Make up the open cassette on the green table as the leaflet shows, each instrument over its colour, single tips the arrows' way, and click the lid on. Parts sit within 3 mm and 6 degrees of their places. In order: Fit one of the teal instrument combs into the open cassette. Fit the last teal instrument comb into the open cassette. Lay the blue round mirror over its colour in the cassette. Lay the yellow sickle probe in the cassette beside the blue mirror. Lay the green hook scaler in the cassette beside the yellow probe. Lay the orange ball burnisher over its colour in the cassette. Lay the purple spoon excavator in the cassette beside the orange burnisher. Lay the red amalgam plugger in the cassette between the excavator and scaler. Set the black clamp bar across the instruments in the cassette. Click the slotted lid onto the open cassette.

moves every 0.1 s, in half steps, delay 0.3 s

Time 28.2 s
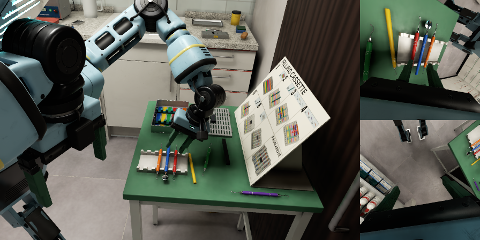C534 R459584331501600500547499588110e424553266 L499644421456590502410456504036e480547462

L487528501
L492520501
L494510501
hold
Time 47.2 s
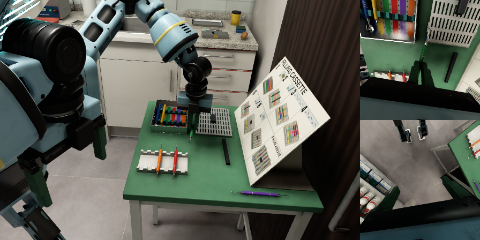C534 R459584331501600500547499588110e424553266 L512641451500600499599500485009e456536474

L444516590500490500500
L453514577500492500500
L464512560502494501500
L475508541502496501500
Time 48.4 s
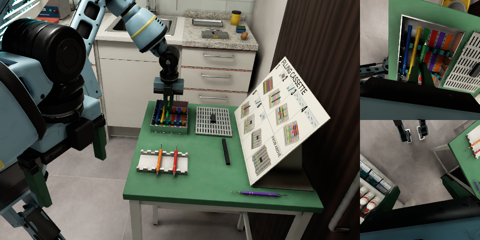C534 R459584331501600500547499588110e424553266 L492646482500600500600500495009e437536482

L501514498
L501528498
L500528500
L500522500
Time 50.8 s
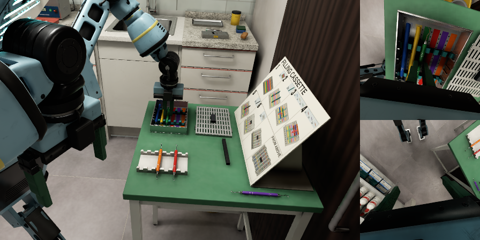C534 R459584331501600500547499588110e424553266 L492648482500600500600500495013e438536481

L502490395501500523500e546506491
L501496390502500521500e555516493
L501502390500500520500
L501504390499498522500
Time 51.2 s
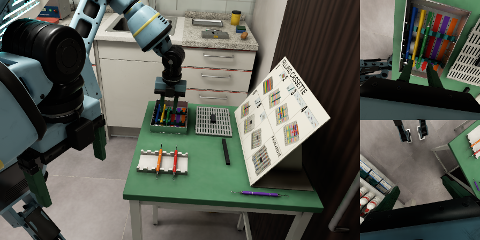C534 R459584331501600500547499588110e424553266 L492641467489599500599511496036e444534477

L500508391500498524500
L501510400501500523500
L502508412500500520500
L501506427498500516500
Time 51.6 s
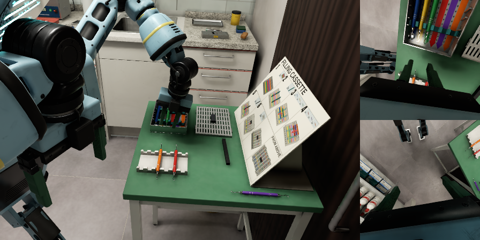C534 R459584331501600500547499588110e424553266 L493641443473596501596527497036e460538472

L501506441498500513500
L499506460499500509500
L500504473499498504500
L501502488499498502500
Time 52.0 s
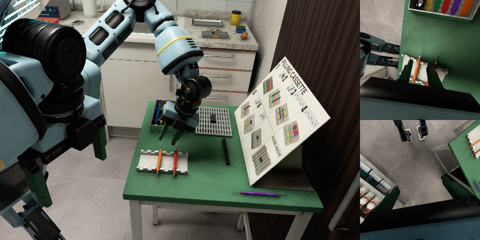C534 R459584331501600500547499588110e424553266 L493643426459591502591541497036e474542464

L501500496
L500500500
hold
hold
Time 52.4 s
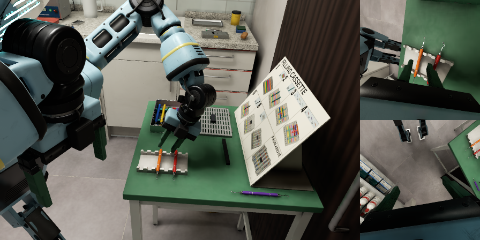C534 R459584331501600500547499588110e424553266 L493644421456590501590544498036e476543462

L492514501500502500479
L483530503500504500500
L480536503
L483532503e510516503
L489524502e509514504
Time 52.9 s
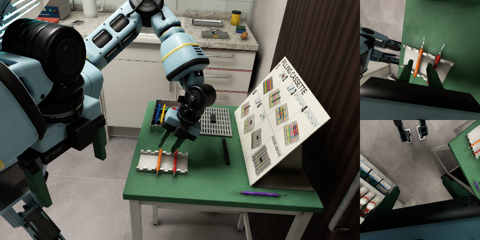C534 R459584331501600500547499588110e424553266 L492646421456590502590544497025e477544462

L492516501
L496510499
hold
hold
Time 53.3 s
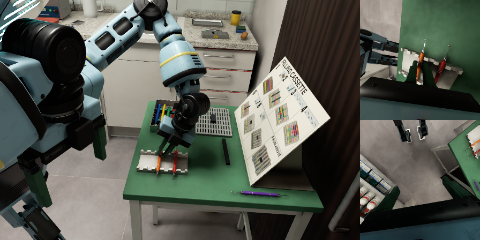C534 R459584331501600500547499588110e424553266 L489651422456590502590544496015e479546462

L500498500500500500485
hold
hold
hold
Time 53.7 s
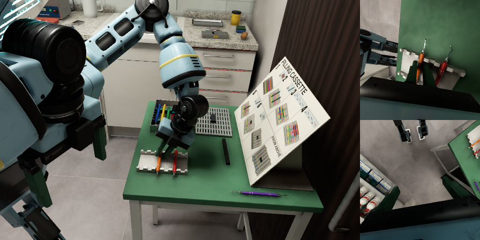C534 R459584331501600500547499588110e424553266 L488652422456590502590544496015e479546462

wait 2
L500470500
L500444503500504500500
L503444517500518500500
L508460533502532501500
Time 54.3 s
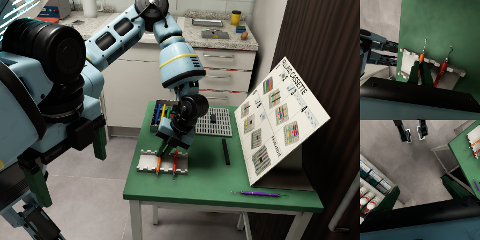C534 R459584331501600500547499588110e424553266 L488652422456590502590544496009e478545463

L515478548503546502500
L519492556503556502500
L519498559503560502500
L519496559503562502500
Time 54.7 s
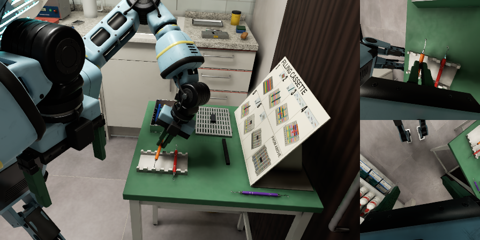C534 R459584331501600500547499588110e424553266 L489641426457590509588544481009e473541464

L521496560503562500500
L522496558503562500500
L522498555503560502500
L520498557503560502500
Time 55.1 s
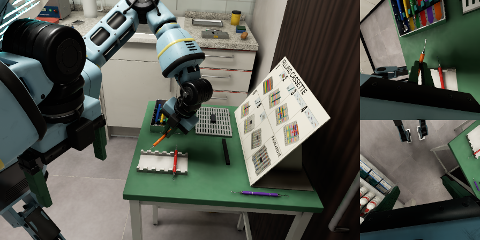C534 R459584331501600500547499588110e424553266 L493640439464589529570546446009e472541466

L520500557503562502500
L520502554503562500500
L519504551503560500500
L518504550504560501500
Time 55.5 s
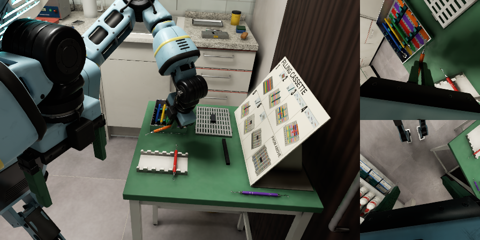C534 R459584331501600500547499588110e424553266 L498640451480588543539547421009e467540469

L517504542504560501500
L514504532503558500500
L511504525503556500500
L511504523501558498500
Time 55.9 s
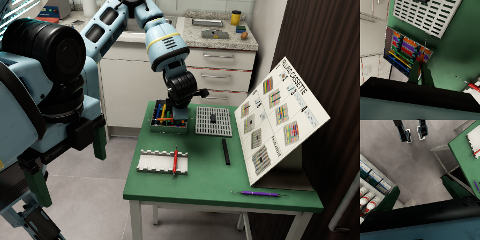C534 R459584331501600500547499588110e424553266 L502641462501587549500549413009e460539473

L512504521501558498500e459482505
L510504520502558497500e460482503
L509504519502558497500
L510504517504558498500
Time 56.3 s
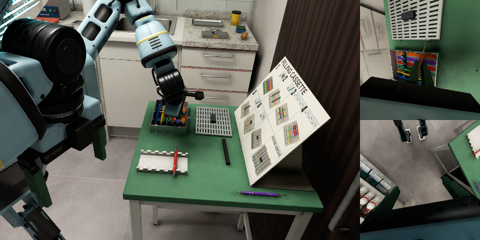C534 R459584331501600500547499588110e424553266 L504642467522587545464550421009e452536475

L509506519503558500500
L507506518501558498500e450508525
L505506516501558498500e444520533
L505508516501558498500e450522531
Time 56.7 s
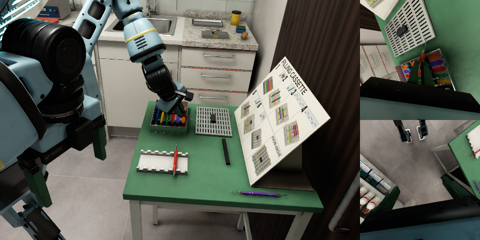C534 R459584331501600500547499588110e424553266 L506643471541585533435552445009e444534477

L504508515503556500500e459518522
L504508515504554498500e469514515
L502506511501546498500e485506507
L501504508501532498500
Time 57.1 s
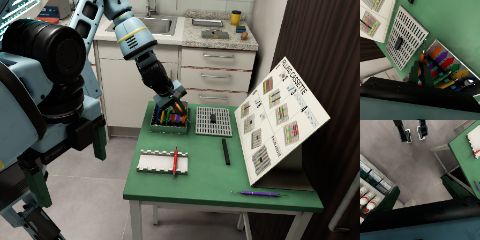C534 R459584331501600500547499588110e424553266 L507645474552585512418553477009e433538484

L500502503501516498500
L500502500500506500500
hold
hold
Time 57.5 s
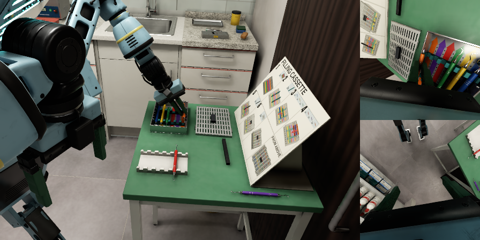C534 R459584331501600500547499588110e424553266 L508646477555584498416555503009e431539485

hold
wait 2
L498512496502502501500
L496524495
L496528495
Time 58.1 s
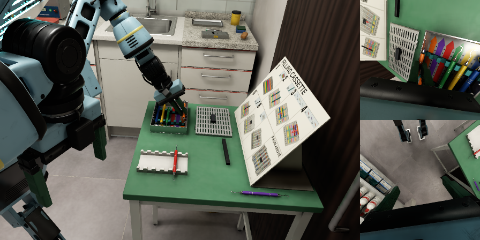C534 R459584331501600500547499588110e424553266 L508646476554584497416555503009e431538485

L498522499
L500518500
L500516500
hold
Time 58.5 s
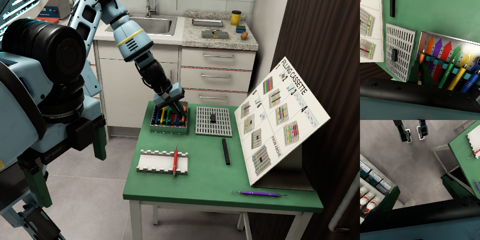C534 R459584331501600500547499588110e424553266 L507650475554584497416554505009e431544488

hold
hold
L500502500499500502510
L500502500499500502503
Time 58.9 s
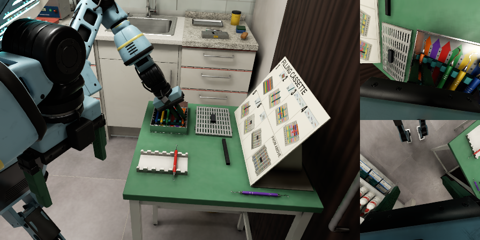C534 R459584331501600500547499588110e424553266 L507653475554584497416554505009e431546490

L502498501
L499494502
L492484501
L480464500
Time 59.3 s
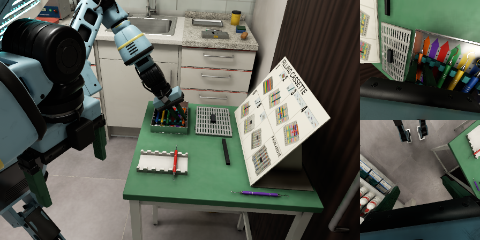C534 R459584331501600500547499588110e424553266 L507653475554584496416554504012e431545489

L470452500e465452467
L477464501e468470479
L490486500e481494496
Le490508507
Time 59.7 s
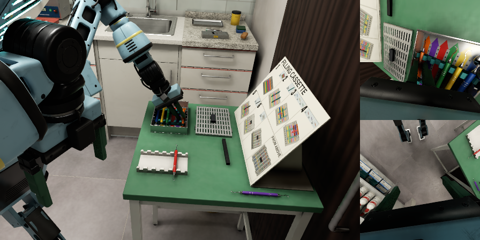C534 R459584331501600500547499588110e424553266 L504648476554584497416554504012e427538485

hold
Le487514511
Le481520513
Le479520515
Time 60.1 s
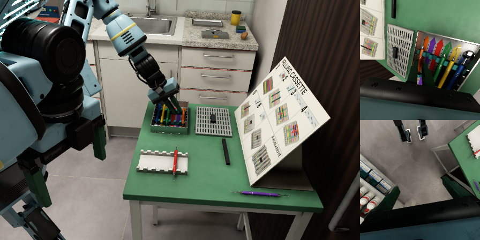C534 R459584331501600500547499588110e424553266 L502644476554584496416554504012e424538485

Le479522515
L499500502e477526518
Le474530518
Le471536519
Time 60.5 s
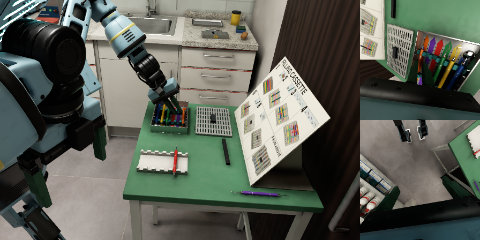C534 R459584331501600500547499588110e424553266 L502644476554584496416554504012e420543488

L498502499e470540520
Le470544520
Le470548520
L500500500e471550519
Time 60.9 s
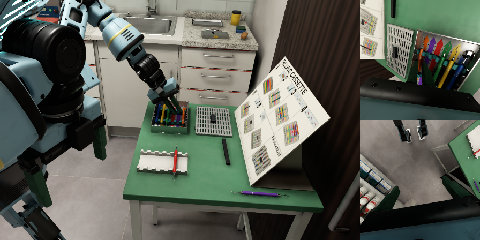C534 R459584331501600500547499588110e424553266 L502644476554584497416554504012e414550492

Le473552517
Le474554516
L499502502499500502500e475556514
L502494487502506504506e494532508
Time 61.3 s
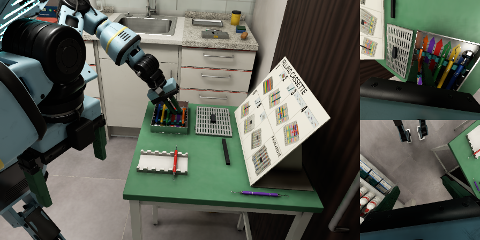C534 R459584331501600500547499588110e424553266 L502644476554584497416554505012e407561496

L511478458505520506500e522498504
L526470430510532510500e555484506
L546478407512542514500e593494511
L558492396513548517500e623516511
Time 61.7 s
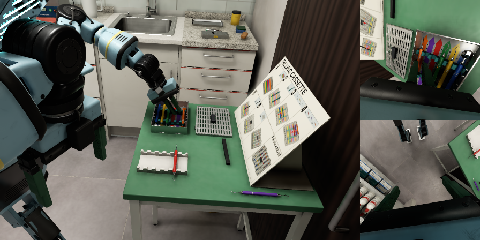C534 R459584331501600500547499588110e424553266 L503644474553585496415553508018e407567498

L565496394512550514500e634532503
L564496396512548514500e634544496
L561500396511542513500e639562483
L561502396512540511500
